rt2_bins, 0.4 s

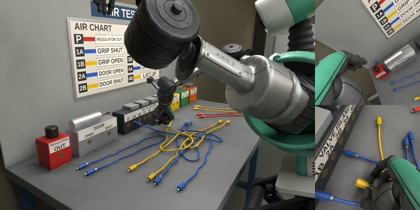R 596 -83 38, 42 29 -86, -5 -94 -34, 0, tips 18 39 105, 18 61 108, 6 45 63, -10 43 56, -22 42 51. L 470 239 487, 0 0 -100, -100 0 0, 96, tips 15 12 123, 21 -106 124, 4 -106 125, -13 -107 122, -28 -104 102. Base. Camera 39 727 404, 54 -80 -27, -83 -56 0

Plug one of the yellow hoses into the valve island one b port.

0 145 131 132 177 122 131 255 128 128 128 128 128 128 128 128 128 128 128 128 128 128 128 128 128 128 128 128 128 0 128 128 128 128 128 128 128 128 128 128 128 128 128 128 128 128 128 128
